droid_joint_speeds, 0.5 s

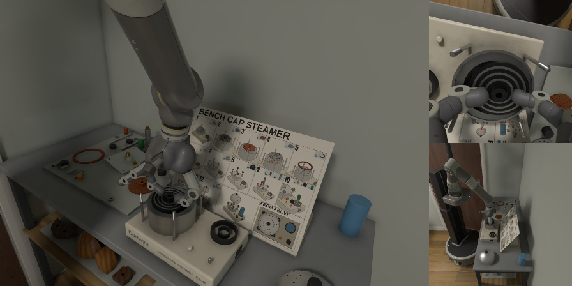R joints 43 41 44 121 -52 44 -105, 493 -26 917, -6 7 -100, -53 85 9, 30, tips 0 -28 158, 30 123 158, 0 25 160, -30 125 157. Torso joints 834. Base. Camera 282 -511 1342, 51 73 -45, 84 -54 7

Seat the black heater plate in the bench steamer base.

[-0.01, 0.02, -0.02, 0.00, -0.01, -0.01, 0.01, 0.84, 0.000, 0.009, 0.000, 0.000, -0.002, 0.002, 0.000, -0.007, 0.001, 0.000, 0.000, 0.000, 0.000, 0.000, 0.000, 0.000]
